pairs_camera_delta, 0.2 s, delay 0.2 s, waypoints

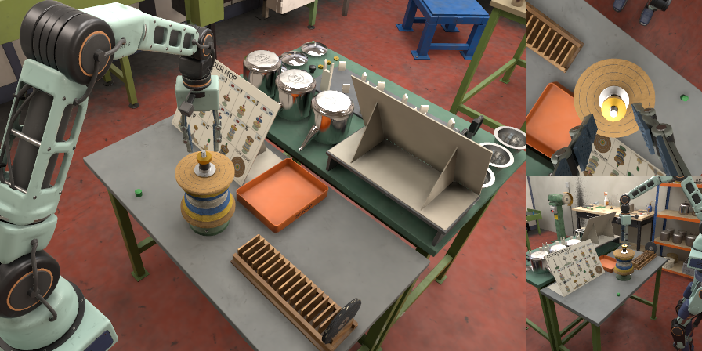R -154 -83 1104, -3 70 71, -100 3 -7, 54. Base. Camera 1046, 4 -70 -71

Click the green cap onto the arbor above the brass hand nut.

position x=-50 y=-23 z=+34 rotation rx=+0.5 ry=-6.9 rz=-7.5 grip=-13 | base forward=+0 left=+0 turn_left=+0.0
